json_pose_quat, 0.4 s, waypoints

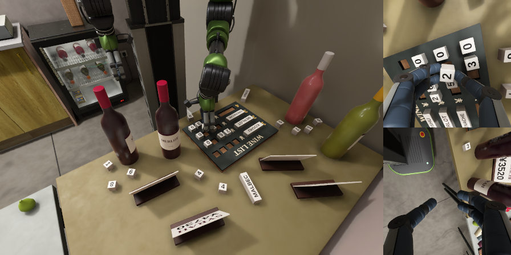R 111 -222 1046, 33 -1 -95, 95 0 33, 37, tips 0 -28 146, 12 26 146, -12 26 146. L 353 39 886, 14 -4 -99, -97 19 -15, 20, tips 0 19 144, 12 -18 146, -12 -18 146. Base. Camera 794 -213 1389, -64 28 -72, 40 92 -1
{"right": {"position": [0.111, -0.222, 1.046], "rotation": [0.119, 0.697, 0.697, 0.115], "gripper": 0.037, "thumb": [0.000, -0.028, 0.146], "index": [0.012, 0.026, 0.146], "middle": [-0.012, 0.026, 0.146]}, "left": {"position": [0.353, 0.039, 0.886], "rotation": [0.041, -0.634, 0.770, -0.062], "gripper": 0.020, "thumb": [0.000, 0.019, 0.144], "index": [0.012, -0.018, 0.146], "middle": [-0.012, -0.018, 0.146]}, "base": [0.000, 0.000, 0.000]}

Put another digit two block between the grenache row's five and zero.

{"right": {"position": [0.111, -0.222, 1.045], "gripper": 0.038, "index": [0.012, 0.027, 0.147], "middle": [-0.012, 0.027, 0.147]}, "left": {"position": [0.358, 0.043, 0.872], "rotation": [0.000, -0.776, 0.630, 0.000], "gripper": 0.006, "thumb": [0.000, 0.012, 0.142], "index": [0.012, -0.013, 0.144], "middle": [-0.012, -0.013, 0.144]}}
